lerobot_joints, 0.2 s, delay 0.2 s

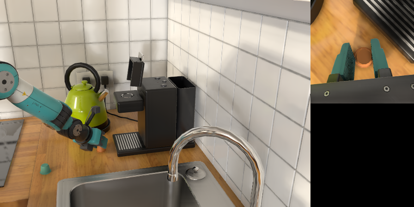R joints 49 71 71 -3 -11 164, 702 -623 32, 53 -53 -66, -58 -80 17, 28. Torso joints 807. Camera -394 -564 615, 90 -22 -37, -24 -97 0
{"j1.pos": 49.1, "j2.pos": 70.9, "j3.pos": 70.9, "j4.pos": -3.3, "j5.pos": -10.7, "j6.pos": 163.5, "grip.pos": 30, "t1.pos": 806.7}

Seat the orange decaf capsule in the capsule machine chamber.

{"j1.pos": 49.1, "j2.pos": 71.6, "j3.pos": 70.5, "j4.pos": -3.2, "j5.pos": -10.9, "j6.pos": 163.5, "grip.pos": 26, "t1.pos": 834.4}
